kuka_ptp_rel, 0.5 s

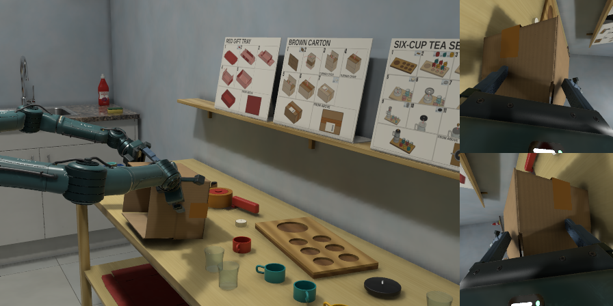R joints 81 24 -92 67 -56 27 28, 648 11 162, 40 78 -48, 3 -54 -84, 110. L joints 86 51 -102 66 -23 42 -6, 639 244 162, 46 -75 -48, 1 -54 84, 110. Torso joints 362. Base. Camera 192 -1470 616, 38 90 -21, 92 -39 1

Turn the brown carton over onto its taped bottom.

R: PTP_REL {A1 0.71, A2 2.06, A3 -0.27, A4 2.40, A5 -0.20, A6 -0.11, A7 0.70}
R: GRIP(109.5)
L: PTP_REL {A1 0.85, A2 1.75, A3 -0.12, A4 1.54, A5 -0.45, A6 0.38, A7 0.40}
